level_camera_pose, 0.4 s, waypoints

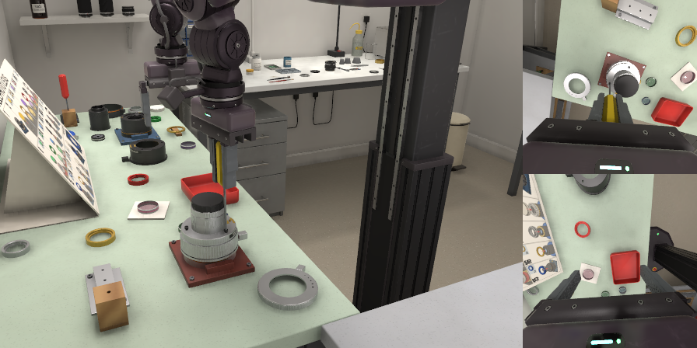R -186 296 985, 0 100 0, 91 0 41, 110. L -56 301 674, 1 100 0, -60 0 80, 20. Base. Camera 471, 0 40 92, 100 -1 0
R454574496500600500591500541110 L486575418501600500440500580020 B500500500

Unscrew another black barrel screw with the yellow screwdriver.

L486576418500600500400500496000
